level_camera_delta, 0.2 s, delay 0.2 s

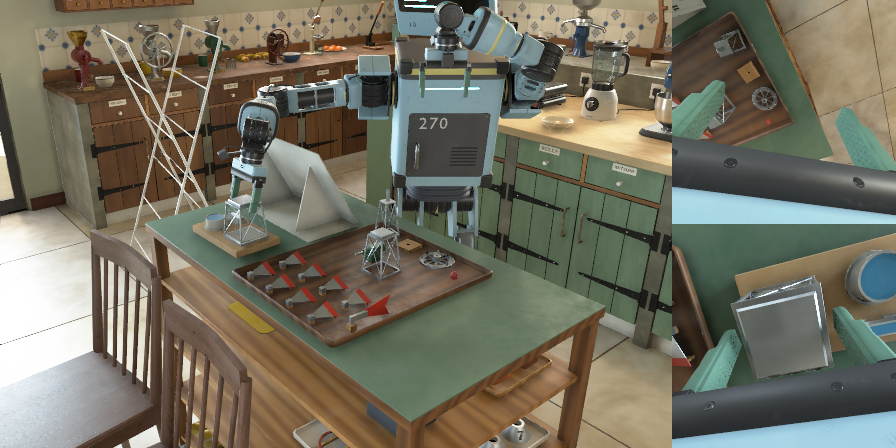R -269 681 1731, -21 96 -17, -64 0 77, 92. L 300 387 1822, 0 100 0, 100 0 -1, 110. Base. Camera 1692, 0 40 92, 100 1 0

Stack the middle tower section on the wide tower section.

R504483503 L500500500 B500500500
